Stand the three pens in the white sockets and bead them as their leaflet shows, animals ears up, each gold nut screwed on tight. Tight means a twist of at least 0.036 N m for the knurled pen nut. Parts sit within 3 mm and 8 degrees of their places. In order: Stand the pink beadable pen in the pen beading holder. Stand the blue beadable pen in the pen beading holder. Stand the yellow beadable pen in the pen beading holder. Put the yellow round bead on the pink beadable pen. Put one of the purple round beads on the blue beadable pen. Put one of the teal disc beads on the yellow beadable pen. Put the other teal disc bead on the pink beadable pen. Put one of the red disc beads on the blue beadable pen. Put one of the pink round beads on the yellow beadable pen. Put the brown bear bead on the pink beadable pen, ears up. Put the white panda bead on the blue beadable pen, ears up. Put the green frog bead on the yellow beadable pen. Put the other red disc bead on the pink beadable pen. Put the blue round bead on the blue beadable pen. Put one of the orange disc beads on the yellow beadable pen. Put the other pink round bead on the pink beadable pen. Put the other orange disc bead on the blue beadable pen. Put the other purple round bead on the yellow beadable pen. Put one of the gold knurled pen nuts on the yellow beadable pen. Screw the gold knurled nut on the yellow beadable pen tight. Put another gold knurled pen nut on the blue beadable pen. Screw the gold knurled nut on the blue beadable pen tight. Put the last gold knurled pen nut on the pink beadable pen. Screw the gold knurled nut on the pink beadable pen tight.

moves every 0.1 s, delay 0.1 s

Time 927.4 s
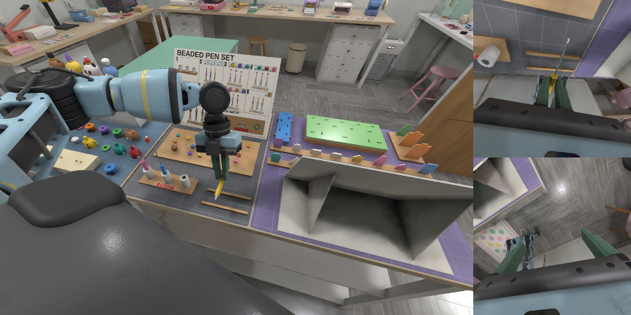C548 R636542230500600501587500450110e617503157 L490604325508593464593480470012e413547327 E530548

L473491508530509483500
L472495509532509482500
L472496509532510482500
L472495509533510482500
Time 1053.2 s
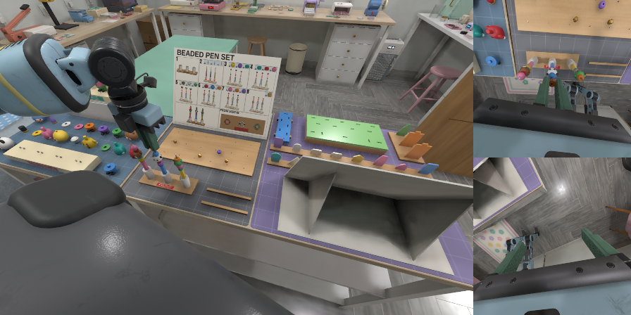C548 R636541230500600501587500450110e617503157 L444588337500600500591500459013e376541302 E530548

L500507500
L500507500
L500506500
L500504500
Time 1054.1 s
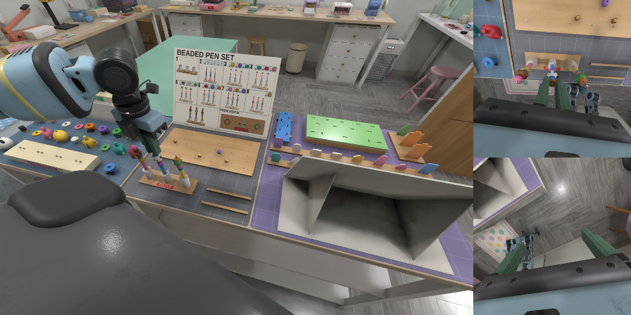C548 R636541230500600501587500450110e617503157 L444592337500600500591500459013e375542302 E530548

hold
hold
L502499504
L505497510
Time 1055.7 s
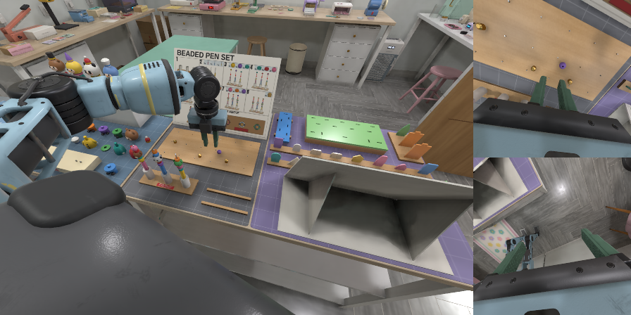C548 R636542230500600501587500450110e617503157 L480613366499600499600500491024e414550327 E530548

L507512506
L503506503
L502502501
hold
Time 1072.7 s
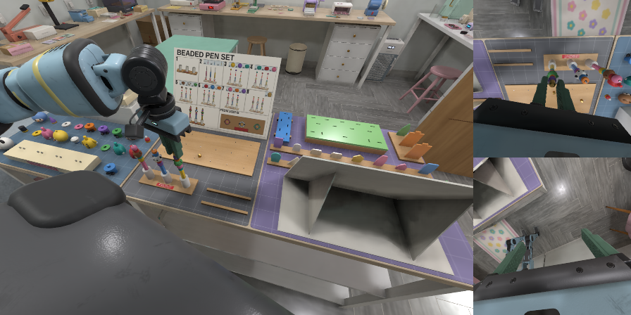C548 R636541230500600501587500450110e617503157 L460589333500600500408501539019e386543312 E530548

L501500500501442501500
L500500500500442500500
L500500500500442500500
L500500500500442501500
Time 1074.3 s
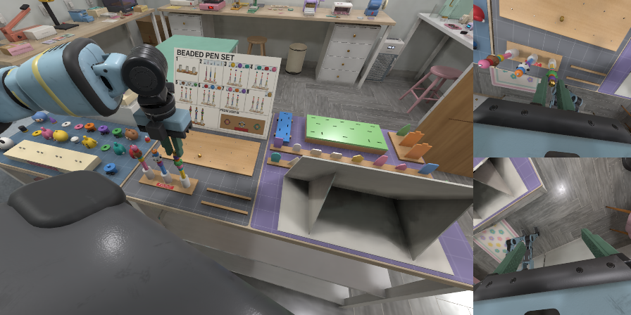C548 R636541230500600501587500450110e617503157 L460589333500600500599500488019e386542312 E530548

L500500500501442501500
L500501500501443500497
L500500500500460500500
L500499500500482500497
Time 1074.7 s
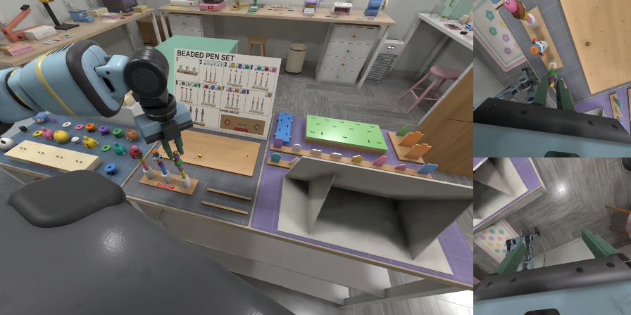C548 R636542230500600500587500450110e617503157 L460590334500600500574500567016e386543312 E530548

hold
L500500500500500500497
hold
L500500500500501500500
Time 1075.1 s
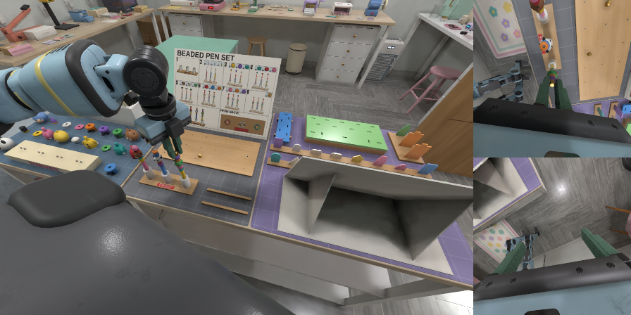C548 R636542230500600501587500450110e617503157 L460590334500600500562500578012e386543312 E530548

L500500500500517500500
L500500500500540500500e499497500
L500500500499554499500
L500500500499557499500
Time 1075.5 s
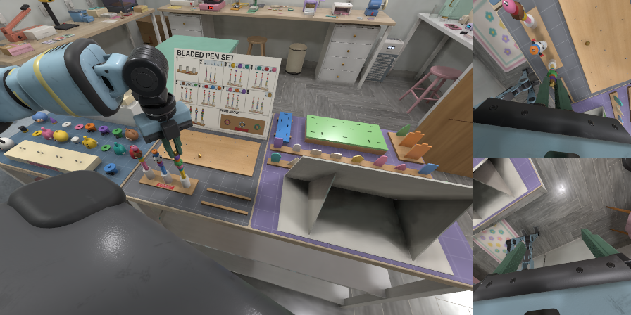C548 R636541230500600501587500450110e617503157 L460589333500600500587500549012e386542312 E530548

L500501500500558500500
L500501500500558500500
L500501500499558500500e499498500
L500501500499558499500
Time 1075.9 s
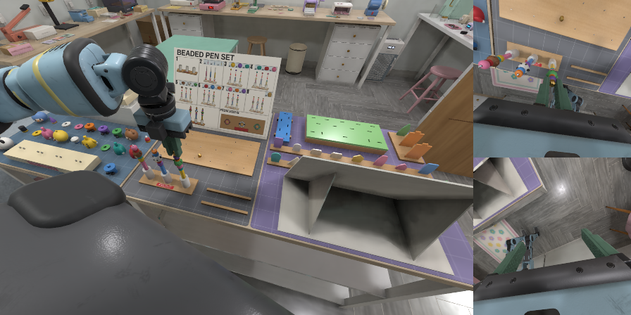C548 R636541230500600501587500450110e617503157 L460589333500600500594500467012e386542312 E530548

L500501500499558499500
L500501500500558500500
L500501500500557500500
L500501500499557500500e499498500
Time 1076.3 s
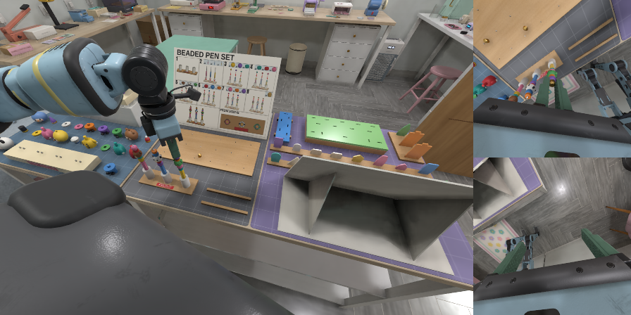C548 R636541230500600501587500450110e617503157 L460589333500600500536500407012e386542312 E530548

L500501500499558499500
L500501500500558499500
L500501500500558499500
L500501500500558500500
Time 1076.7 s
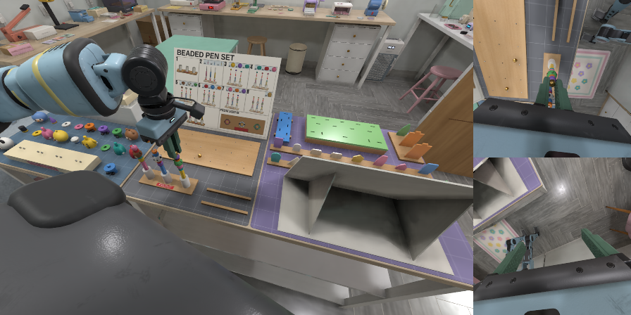C548 R636541230500600501587500450110e617503157 L460589333500600500454500411012e386542312 E530548

L500501500499558500500
L500501500499558500500e499498500
L500501500500557499500
L500501500500557499500
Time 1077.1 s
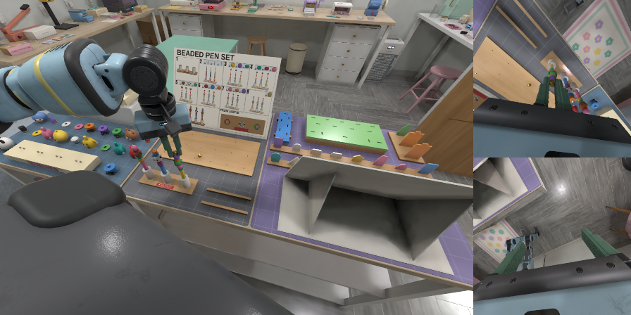C548 R636541230500600501587500450110e617503157 L460590333500600500403500477012e386542312 E530548

L500501500499558500500
L500501500499558500500
L500500500500558499500e499498499
L500500500500543499500
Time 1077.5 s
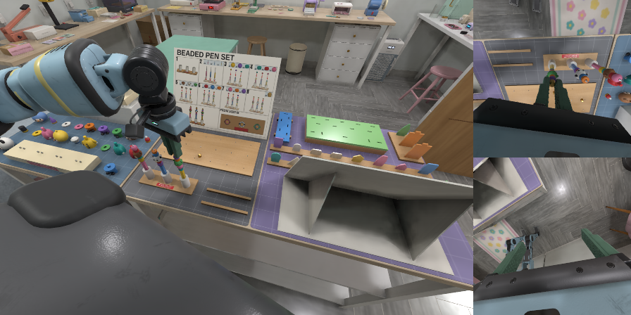C548 R636541230500600501587500450110e617503157 L460590333500600500419500558012e386543312 E530548

L500500500500520500500
hold
hold
L500500500500500500507
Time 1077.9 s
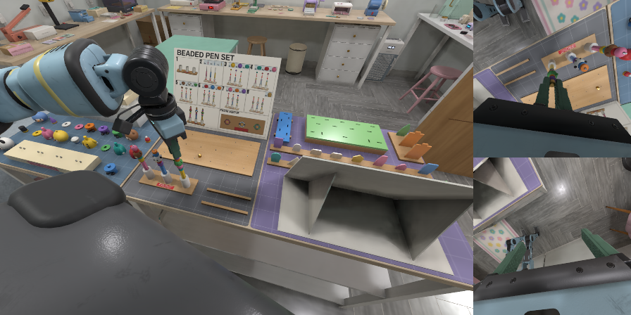C548 R636542230500600501587500450110e617503157 L460590333500600500439500579012e386542312 E530548

hold
hold
hold
L500500500500494500500
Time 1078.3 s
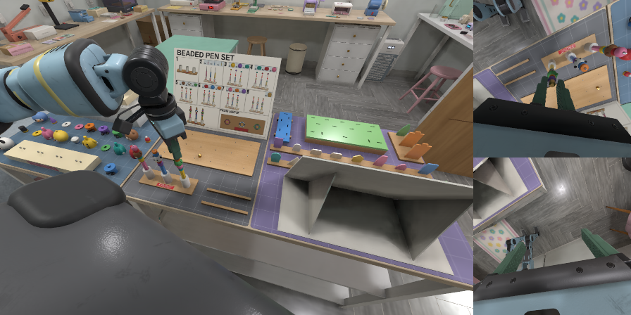C548 R636541230500600501587500450110e617503157 L460590333500600500439500579019e386542312 E530548

L500500500500474500500
L500500500500453500500
L500500500500444500500
L500500500501442500500
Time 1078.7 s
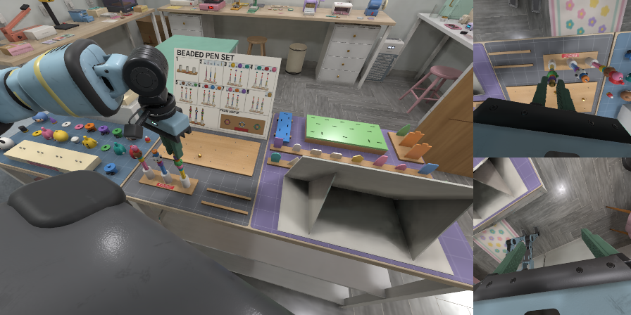C548 R636541230500600501587500450110e617503157 L460590333500600500410500543019e386543312 E530548

L500500500501442501500e500497500
L500500500500442501500
L500500500500442500500
L500501500500443500500
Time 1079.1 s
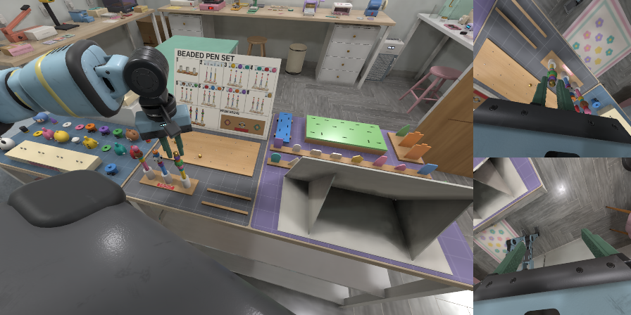C548 R636542230500600501587500450110e617503157 L460590334500600500409500459019e386543312 E530548

L500500500500443501500
L500500500500442501500e501497501
L500500500501442501500
L500499500501442501500
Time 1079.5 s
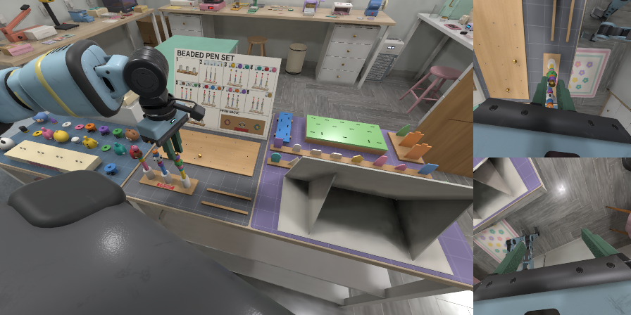C548 R636542230500600501587500450110e617503157 L460590334500600500471500404019e386542312 E530548

L500499500500442500500
L500500500500442500500
L500500500500442501500
L500500500501443501500e499497500
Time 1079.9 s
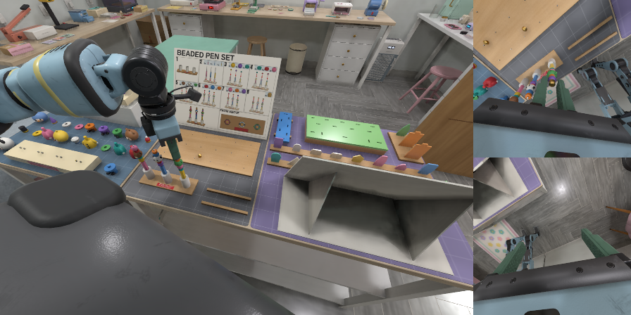C548 R636541230500600501587500450110e617503157 L460590333500600500553500415019e386543312 E530548

L500500500501443500500
L500500500501442500500
L500500500500442500500
L500500500500442500500
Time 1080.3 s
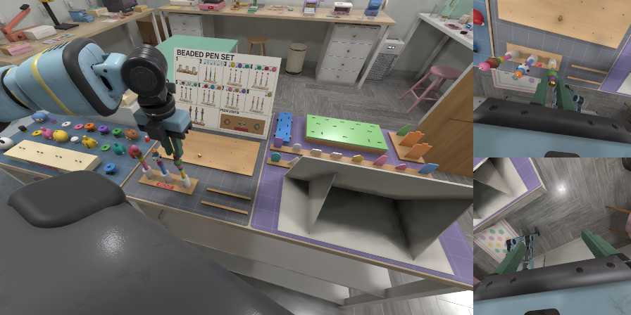C548 R636541230500600501587500450110e617503157 L460589333500600500599500484019e386542312 E530548

L500500500500442501500
L500501500500442501500e499497500
L500500500501446500497
L500499500501466500500
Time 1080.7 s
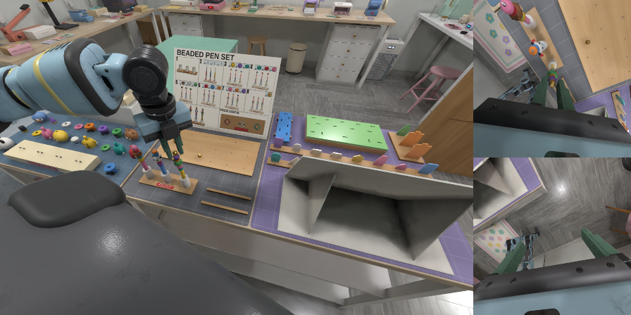C548 R636541230500600501587500450110e617503157 L460590333500600500577500564019e386542312 E530548

L500500500500488500497
hold
L500500500500500500497
hold
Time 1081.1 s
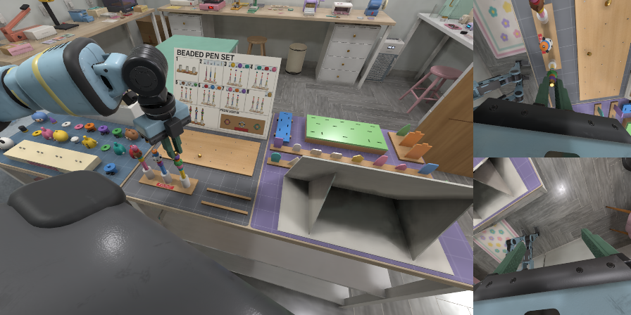C548 R636541230500600501587500450110e617503157 L460589333500600500563500578012e386542312 E530548

L500500500500504500500
L500500500500524500500
L500500500499545500500
L500500500499556500500
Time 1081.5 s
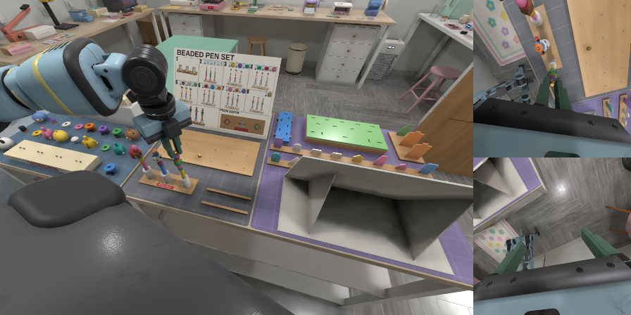C548 R636541230500600501587500450110e617503157 L460589333500600500579500561012e386542312 E530548

L500500500499558499500
L500500500500558499500e499498499
L500500500500558499500
L500501500500558500500
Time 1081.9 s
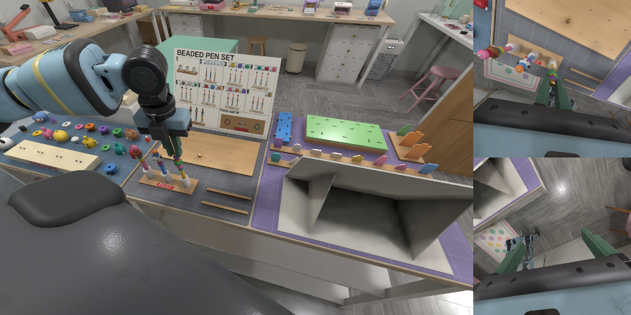C548 R636542230500600501587500450110e617503157 L460590334500600500598500481012e386542312 E530548

L500501500499557500500
L500500500499558500500
L500501500499558500500e501498501
L500501500500558499500
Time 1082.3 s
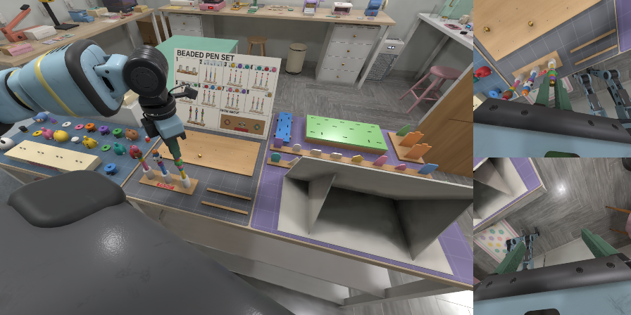C548 R636542230500600501587500450110e617503157 L460590334500600500550500413012e386543312 E530548

L500501500500558499500
L500501500500557500500
L500501500499557500500
L500501500499558500500e500498500
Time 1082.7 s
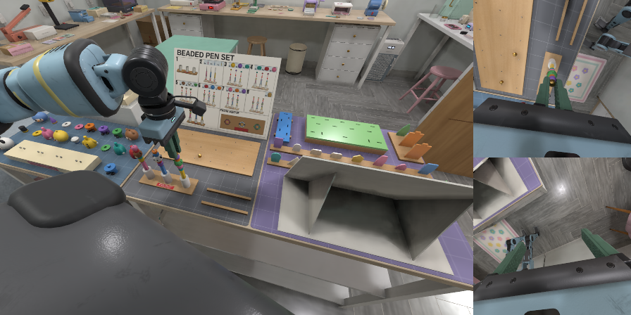C548 R636541230500600501587500450110e617503157 L460590334500600500468500405012e386543312 E530548

L500501500499558499500
L500501500500558499500
L500501500500558500500
L500500500500558500500
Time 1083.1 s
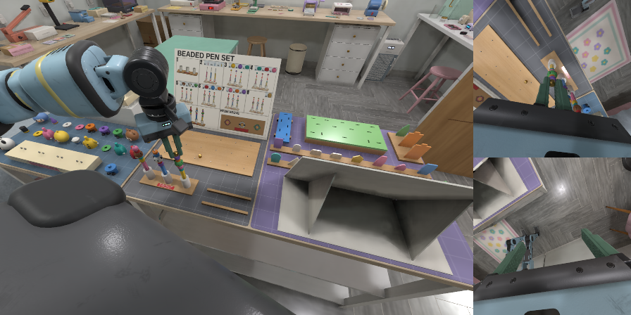C548 R636542230500600501587500450110e617503157 L460590334500600500407500463012e386543312 E530548

L500500500499558499500e500498500
L500500500499558499500
L500500500500558500500
L500500500500555500500
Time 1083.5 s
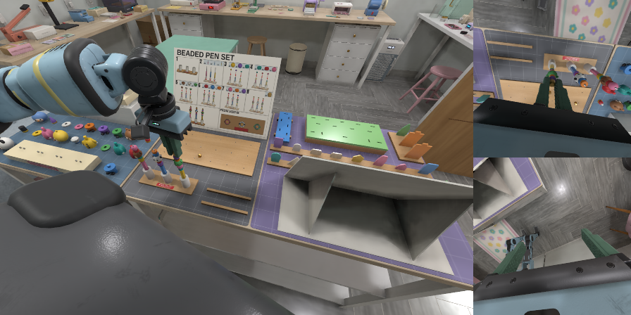C548 R636541230500600501587500450110e617503157 L460590334500600500411500546012e386542312 E530548

L500500500499536500500
L500500500500514499500
hold
L500500500500500500500
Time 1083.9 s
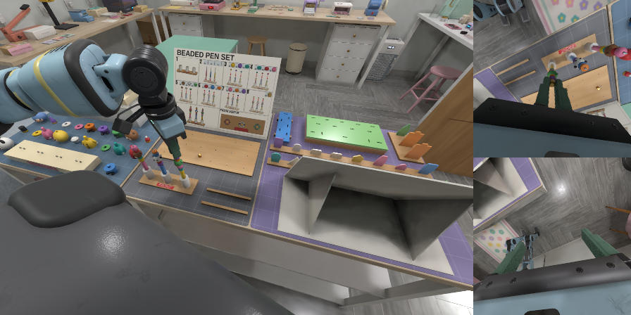C548 R636541230500600501587500450110e617503157 L460590333500600500439500579012e386543312 E530548

hold
L500500500500500500507
hold
hold
